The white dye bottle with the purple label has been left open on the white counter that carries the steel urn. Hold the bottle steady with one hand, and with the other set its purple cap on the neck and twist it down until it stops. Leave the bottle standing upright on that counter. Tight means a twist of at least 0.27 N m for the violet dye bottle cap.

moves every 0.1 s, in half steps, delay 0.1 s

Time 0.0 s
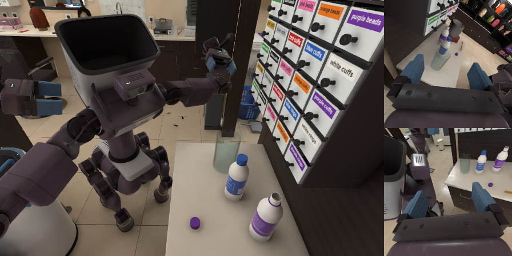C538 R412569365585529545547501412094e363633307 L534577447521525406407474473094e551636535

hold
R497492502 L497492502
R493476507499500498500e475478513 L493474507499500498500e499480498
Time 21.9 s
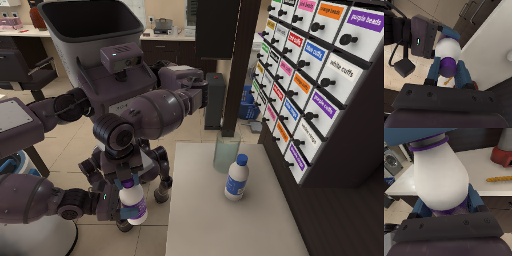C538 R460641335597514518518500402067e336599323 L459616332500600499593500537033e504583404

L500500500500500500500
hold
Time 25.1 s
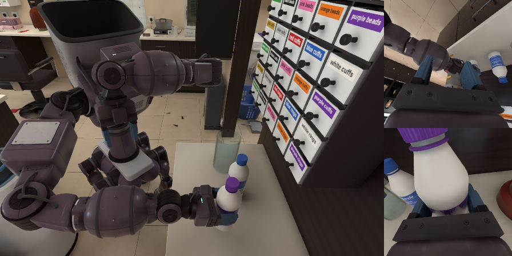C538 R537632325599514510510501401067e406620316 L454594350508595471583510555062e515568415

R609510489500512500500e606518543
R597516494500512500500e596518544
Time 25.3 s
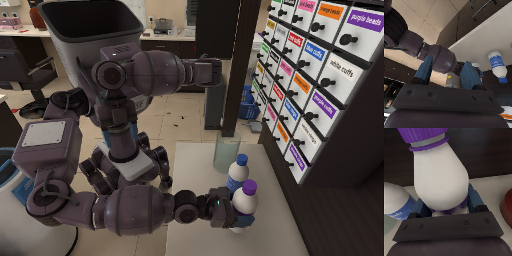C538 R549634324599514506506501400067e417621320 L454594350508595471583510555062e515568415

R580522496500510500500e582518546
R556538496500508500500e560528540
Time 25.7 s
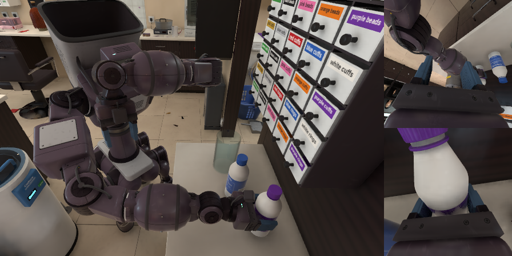C538 R561639323599514501501501400067e429623327 L454594350508595471583510555062e515568415

R506530499e509518511
R502516499e503508505
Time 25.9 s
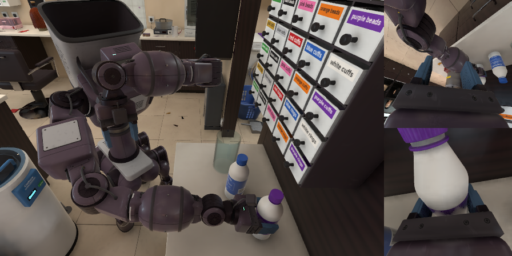C538 R563643323599514500500501400067e431627330 L454594350508595471583510555062e515568415

Re501502502
hold
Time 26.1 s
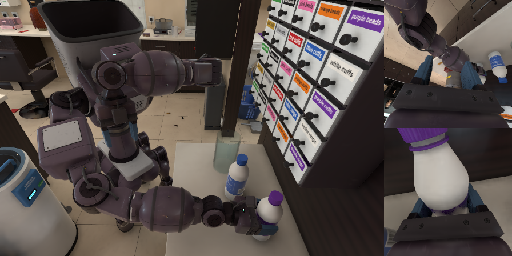C538 R563644323599514500500500400067e432627330 L454594350508595471583510555062e515568415

hold
R499502498501500502527
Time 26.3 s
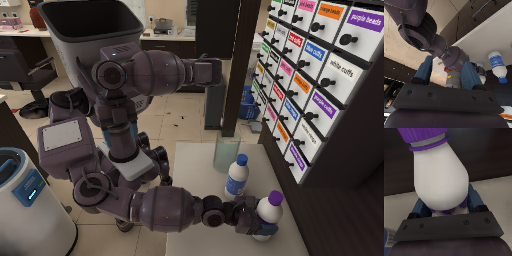C538 R563644323599514500500501400067e432627330 L454594350508595471583510555062e515568415

hold
hold
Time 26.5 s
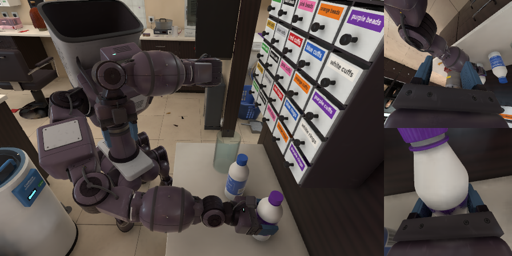C538 R563644323599514500500501400067e432626330 L454594350508595471583510555062e515568415

R499502498500500500500
hold
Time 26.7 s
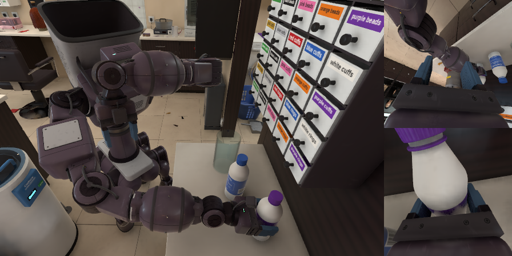C538 R563645323599514500500501400086e432627330 L454594350508595471583510555062e515568415

R500498500
R492498503
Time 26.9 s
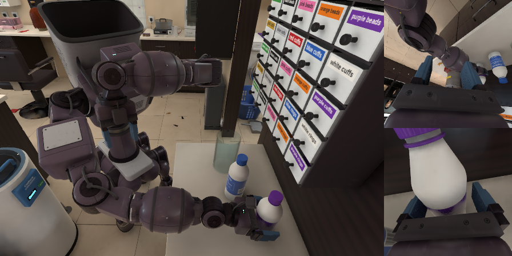C538 R563644323599514500500501400094e432627330 L454594350508595471583510555062e515568415

R476500503
R453500501
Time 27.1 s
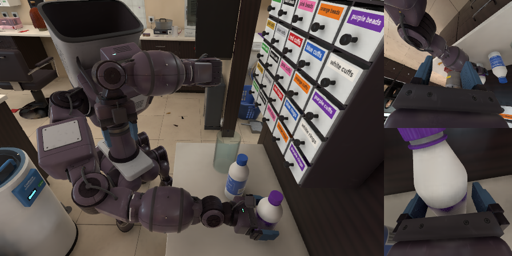C538 R562644323599514500500501400094e431627330 L454594350508595471583510555062e515568415

R434498501
R422492499
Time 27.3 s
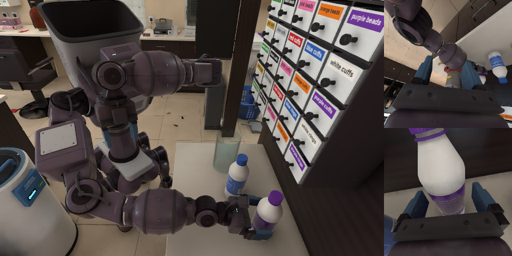C538 R554644323599514499499501400094e422635327 L454594350508595471583510555062e515568415

R418488501
R423484501
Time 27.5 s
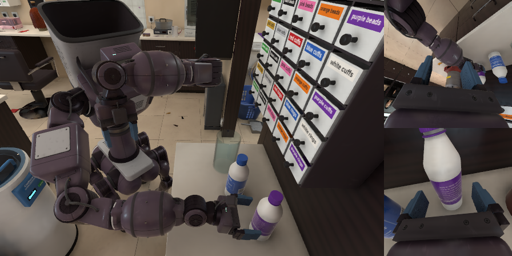C538 R546643323599514499499500400094e414639325 L454594350508595471583510555062e515568415

R434484501
R447484502
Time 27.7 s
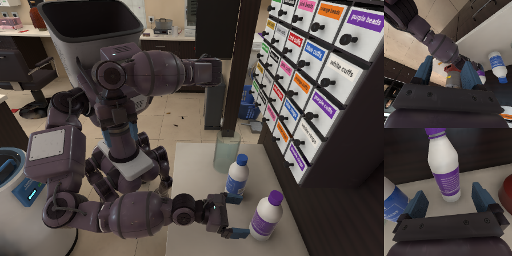C538 R540641323599514499499500400094e410640324 L454594350508595471583510555062e515568415

R459486502
R469490500
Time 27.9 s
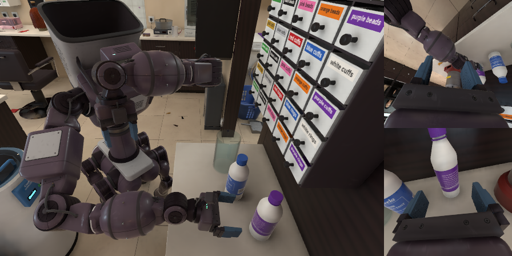C538 R534639323599514499499500400094e402641322 L454594350508595471583510555062e515568415

R484496501
R496500500
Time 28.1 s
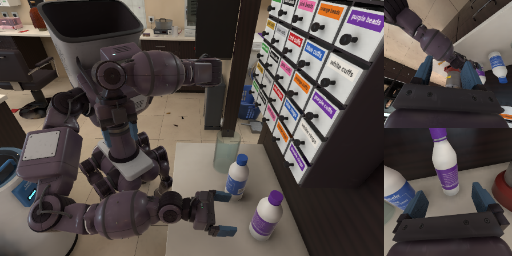C538 R531639323599514499499500400094e400641322 L454594350508595471583510555062e515568415

hold
hold
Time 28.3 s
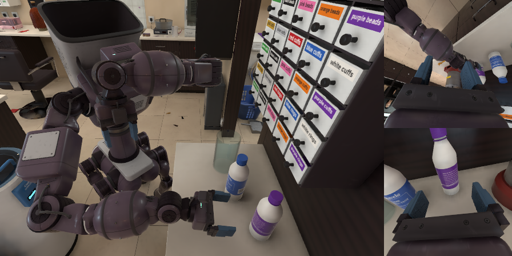C538 R532639323599514499499500400094e400641322 L454594350508595471583510555062e515568415

hold
hold
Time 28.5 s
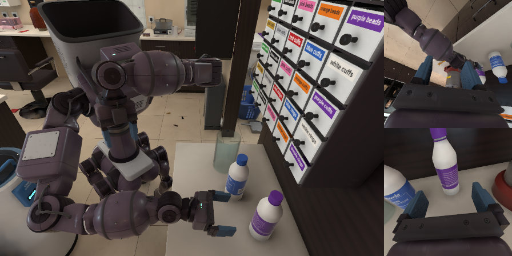C538 R532639323599514499499500400094e400641322 L454594350508595471583510555062e515568415

hold
hold
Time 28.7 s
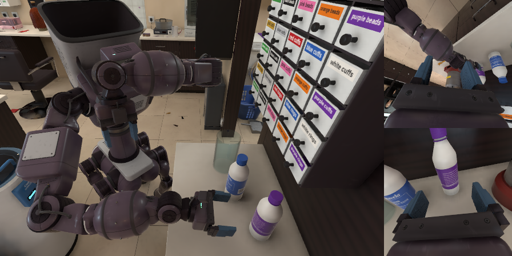C538 R532639323599514499499500400094e400641322 L454594350508595471583510555062e515568415

hold
hold
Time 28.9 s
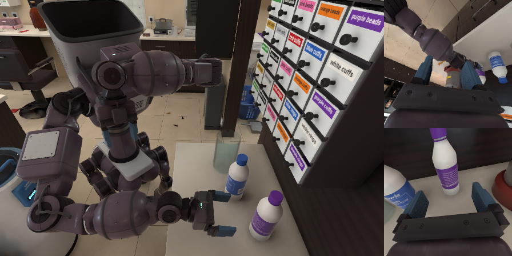C538 R532639323599514499499500400094e400641322 L454594350508595471583510555062e515568415

hold
hold
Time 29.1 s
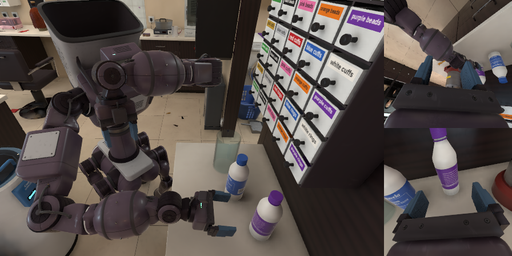C538 R532639323599514499499500400094e400641322 L454594350508595471583510555062e515568415

hold
hold
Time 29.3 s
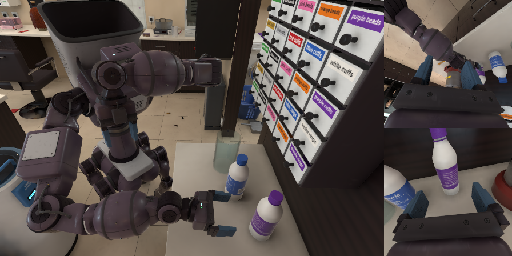C538 R532639323599514499499500400094e400641322 L454594350508595471583510555062e515568415

hold
hold
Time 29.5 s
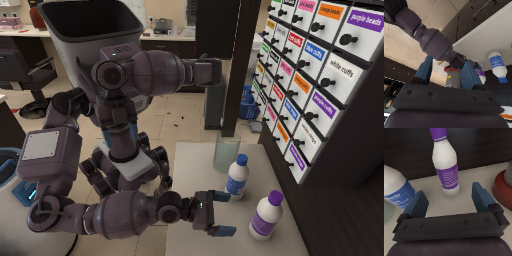C538 R532639323599514499499500400094e400641322 L454594350508595471583510555062e515568415

done
